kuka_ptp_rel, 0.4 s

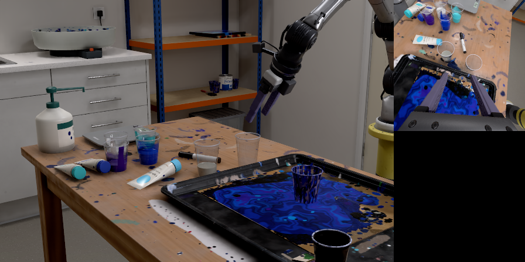R joints -7 26 15 81 -37 65 -79, 492 -71 980, 5 -54 -84, -97 -22 9, 57. Camera 1329 896 1284, -54 -80 -26, -83 56 -2

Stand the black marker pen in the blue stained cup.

PTP_REL {A1 16.00, A2 -0.62, A3 -0.34, A4 1.53, A5 10.26, A6 -12.43, A7 -25.85}
GRIP(42.7)
